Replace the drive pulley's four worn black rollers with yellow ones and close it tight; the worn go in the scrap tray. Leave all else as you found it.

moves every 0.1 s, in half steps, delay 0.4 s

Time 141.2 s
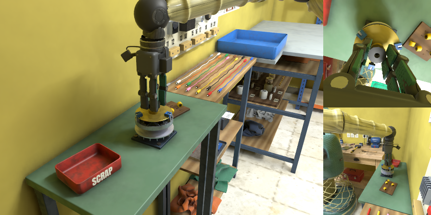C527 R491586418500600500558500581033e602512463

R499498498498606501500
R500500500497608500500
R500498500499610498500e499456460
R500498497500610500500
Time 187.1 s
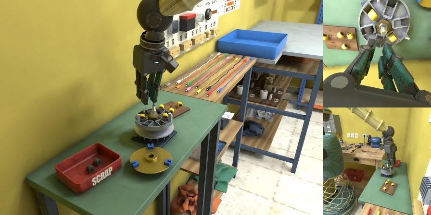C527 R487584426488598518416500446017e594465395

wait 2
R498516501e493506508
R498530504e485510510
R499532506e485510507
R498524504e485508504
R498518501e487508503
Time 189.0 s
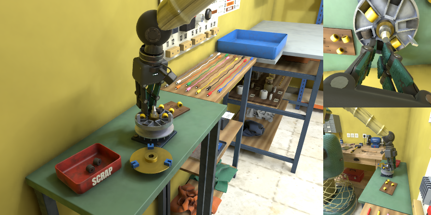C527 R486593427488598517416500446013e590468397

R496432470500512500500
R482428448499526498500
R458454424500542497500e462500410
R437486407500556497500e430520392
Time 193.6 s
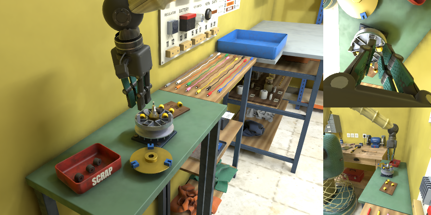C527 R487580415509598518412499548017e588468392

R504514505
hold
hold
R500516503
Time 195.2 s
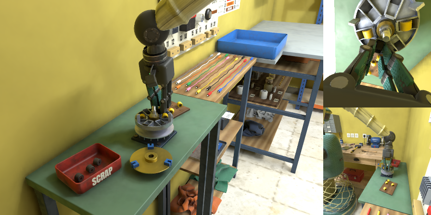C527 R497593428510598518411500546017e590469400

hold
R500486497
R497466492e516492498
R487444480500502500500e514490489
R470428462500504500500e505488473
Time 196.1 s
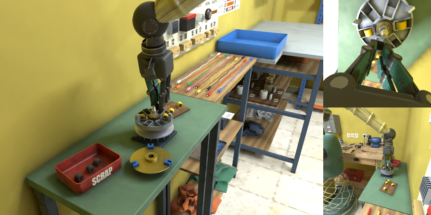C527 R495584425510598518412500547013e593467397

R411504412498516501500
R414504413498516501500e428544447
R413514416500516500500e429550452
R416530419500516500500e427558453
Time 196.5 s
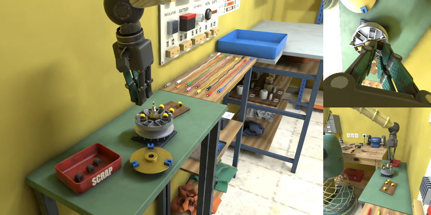C527 R478578409512598518417500556013e579472386

R430554430500514503500e432560459
R446582448500510503500e439558471
R465590469e452550484
R484580487498502501500e469534494
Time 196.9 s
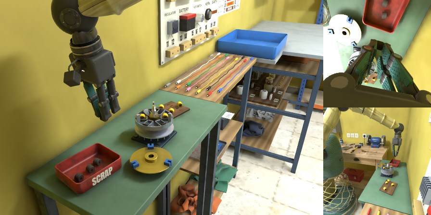C527 R459580390515598516424500565013e562484374

R498560497e483522501
R501544502e488514504
R501530502e491510502
R500514500e497504500
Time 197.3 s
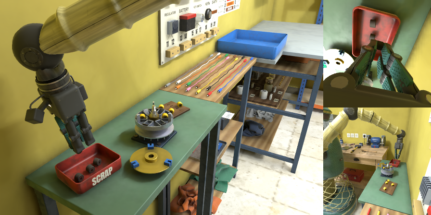C527 R449595381515598515428500570013e552493370

hold
hold
hold
hold
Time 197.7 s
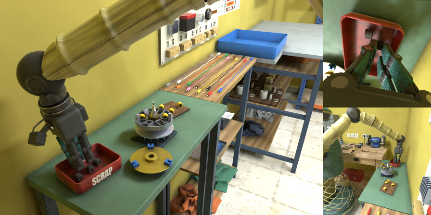C527 R448606380515598515429500570013e549497370

R501500502500500500510
R501500502500500500504
R502498499
R502480499
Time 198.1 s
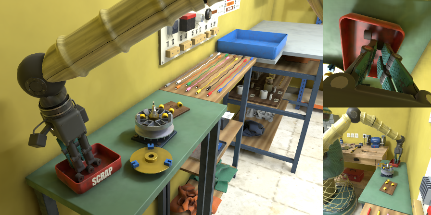C527 R448606380515598515429500570013e549497370

R501452502
R510422513501502502500e528468506
R523404525500506500500e540456515
R541414549500510500500e549450523
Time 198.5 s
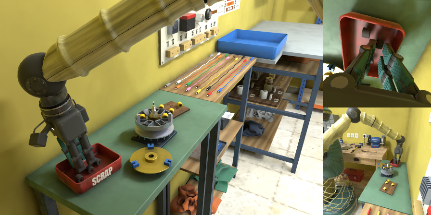C527 R449606380515598515429500570017e549497370

R556436571500512500500e553450532
R567464585499516498500e552456540
R572484591499518498500e549462543
R574496594502516499500e546468543
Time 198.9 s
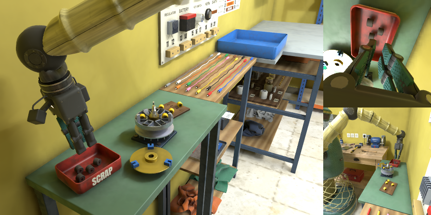C527 R451591383515598515430500572017e555490371

R573498593502516499500e546470543
R575500591500518500500e543474542
R573500593500518500500e545478541
R573500593500516497500e543482542
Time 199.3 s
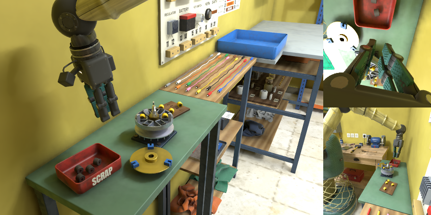C527 R467581403516598512440500580017e570478382

R573498593500516497500e543482542
R573498593502518499500e542484541
R573498593502518499500e542486538
R572504591500516500500e539490540
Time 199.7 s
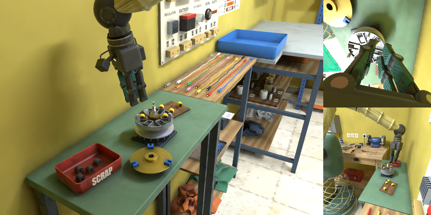C527 R483581424517598510451500587017e580473392

R571512590500516500500e537494540
R566530583502514499500e525504541
R557552572502512499500e509512541
R537562547502508499500e495516532
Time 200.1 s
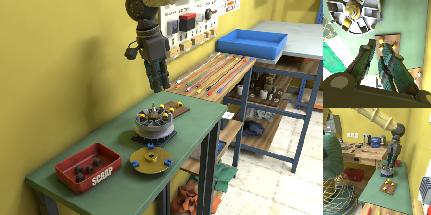C527 R498581442519598508461500592017e587470399

R517558522502504499500
R505534506
hold
hold
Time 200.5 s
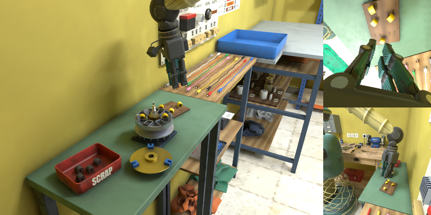C527 R512588460520598506472500596017e593471408

hold
hold
hold
hold
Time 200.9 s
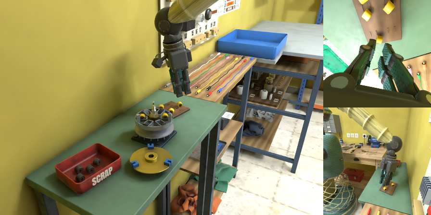C527 R514596463520598506473500596017e591473411

hold
R499500498
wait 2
R503514500500502500506
R506528501
R506532501
R504526502
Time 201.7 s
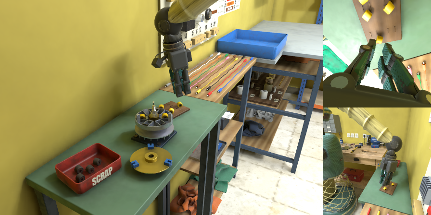C527 R514596463520598506473500596017e591473411

R506522501
R504518499
R502512499e503504510
Re505502509
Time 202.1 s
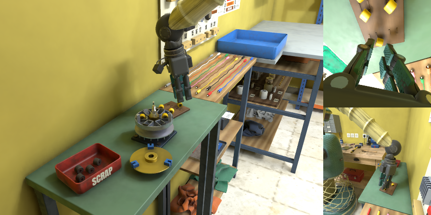C527 R515602463520598506474500597023e589475412

hold
R500498500
R500498500500500500477
hold
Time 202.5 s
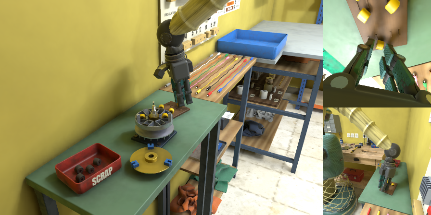C527 R516605463520598506474500597023e589476413

hold
hold
R499496498
R500476497
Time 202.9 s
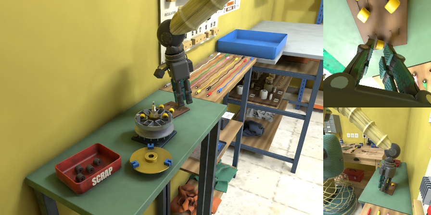C527 R516605463520598506474500597013e589476413

R500452497
R496422488500494500500
R487404474500484500500e537468476
R473408450500470500500e535470473
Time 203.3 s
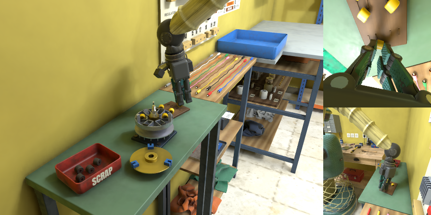C527 R516603463520598506474500597013e589475413

R462426426500456500500e522476467
R450456407500444497500e510484467
R445478398500436497500e499492473
R442492398500434500500e494496479
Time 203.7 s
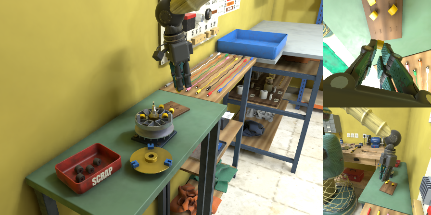C527 R513585457519598508462500592013e597468407

R446500402498438501500e492498486
R464518432498456501500e488504497
R481532466498474501500
R494526489
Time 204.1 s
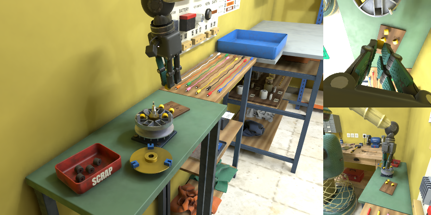C527 R503578439515598516429500570013e597466401

hold
R500500497500500500500
hold
hold
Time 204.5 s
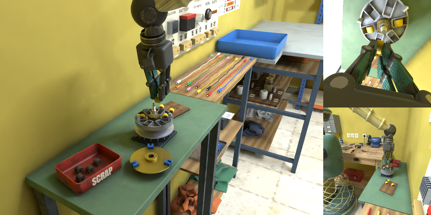C527 R496583426510598519411500546013e594467400

hold
R500498500
hold
hold
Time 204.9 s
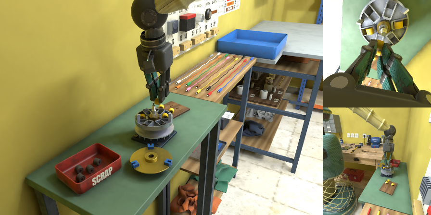C527 R496583426510598519411500546013e594467400

R501500502
hold
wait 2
R502516503
R503534508
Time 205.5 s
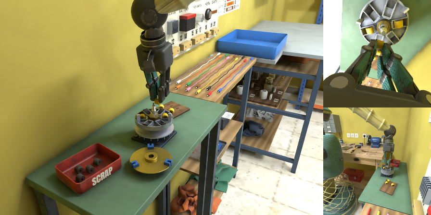C527 R496583426510598519411500546013e594467400

R503538508
R502528506
R502520503e495506509
R501518502
R501512502
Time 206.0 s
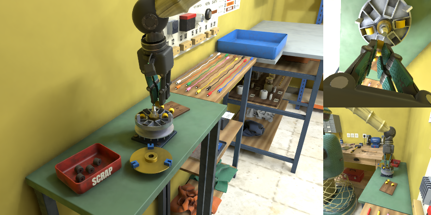C527 R496586427510598519411500546013e593468400

hold
hold
hold
R500500500500500500510
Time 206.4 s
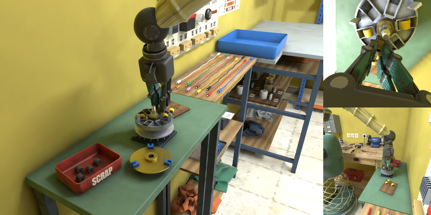C527 R497593428510598518411500546013e591469402

R500500500500500500504
R499498498
R498490497
R499480496
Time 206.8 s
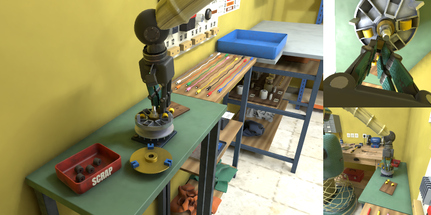C527 R497592428510598519411500546013e591469402

R498464491
R497452492500496500500
R501444502506474498500e532484502
R510448513512448496500e547482514
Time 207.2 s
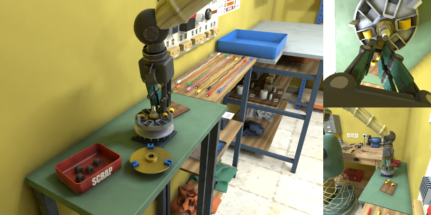C527 R497592428510598518411500546017e591469401

R518470526516428498500e554484524
R524492537519416498500e563486535
R525502541521412501500e571490546
R524502540521412504500e583494557
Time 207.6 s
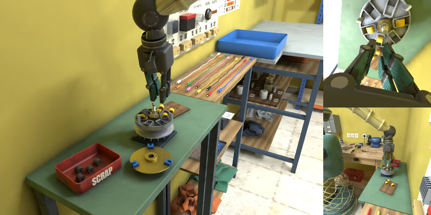C527 R497581428508597523406500533017e598465401

R525502539519410508500e594502571
R524504537517412512500e604514586
R522508534513422513500e596524587
R521512530510430513500e587534584
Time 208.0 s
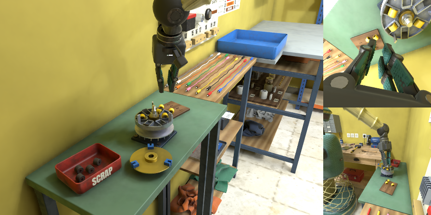C527 R501579436489593535405500470017e614463411

R518524526510434513500e581552599
R518552526507438512500e569576616
R514572524504446512500e549580607
R508570514502466509500e521562572
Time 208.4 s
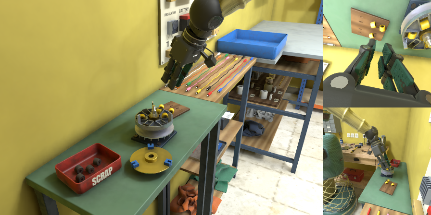C527 R506580444460587529441499419017e635468430

R504552502500484503500
R500526497
hold
hold
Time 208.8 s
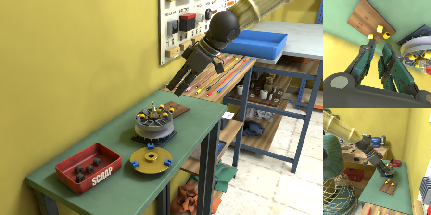C527 R510590449444582513478500403017e645480448

hold
hold
R491512502501500502506
R484524502
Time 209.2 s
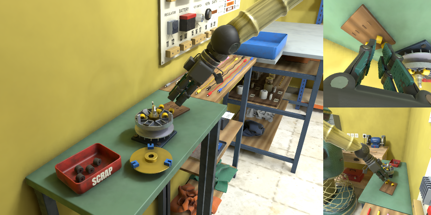C527 R510597449442581509485500401017e645485453

R481528502
R484522502
R487518500
R487516500
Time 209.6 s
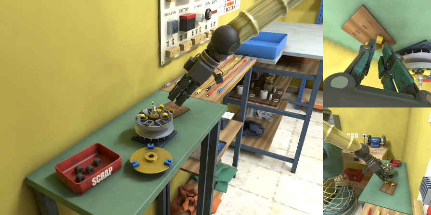C527 R510598450442581509485500401017e643485452

Re491508507
hold
hold
hold
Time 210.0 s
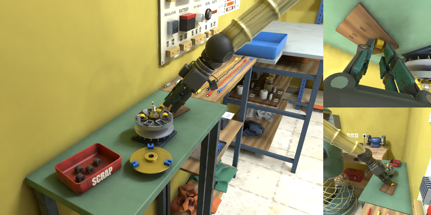C527 R505604450442581509485500401023e634484450

R499500498
hold
R500500500500500500477
hold
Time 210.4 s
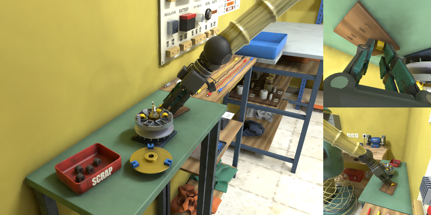C527 R505604450442581509485500401023e635485452

hold
hold
R500488500
R500468500
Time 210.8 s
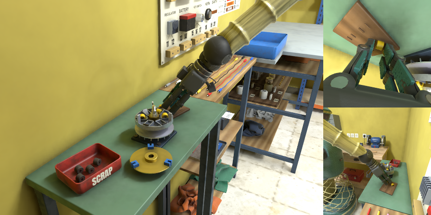C527 R505605450442581509485500401023e634485452

R499442496499502498500
R494420489499508496500e532492495
R484410477499522488500e502466463
R471414457494540479500
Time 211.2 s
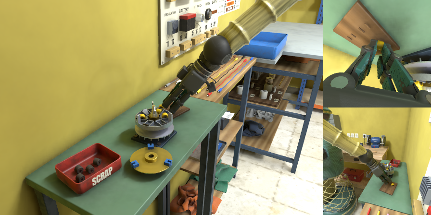C527 R505604450442581509485500401013e635485452

R457432439490554475500
R450460427485564471500
R449484426481568472500e375468403
R447498427477568475500e378492423
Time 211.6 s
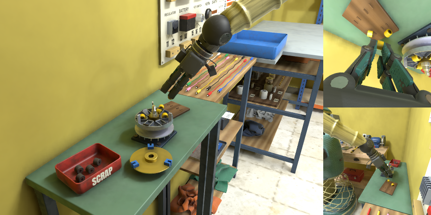C527 R504588448446583513477500403013e640482449

R457512442480556480500e402508450
R472528468486534488500e433514476
R487530490493516495500e462514494
R496516498
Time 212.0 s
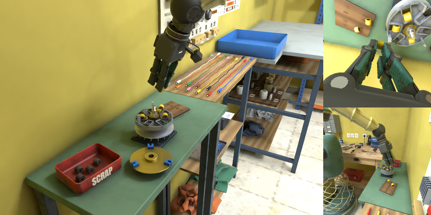C527 R494578434473594522435499424013e617470427

hold
hold
hold
hold
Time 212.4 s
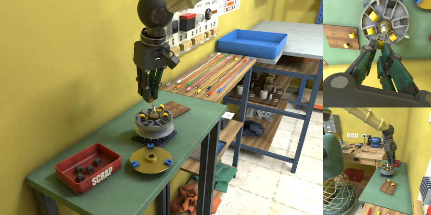C527 R487583426489598518416500446013e601472420

hold
R497518502500496500500
R492536506500492500500
R492538506500492500500
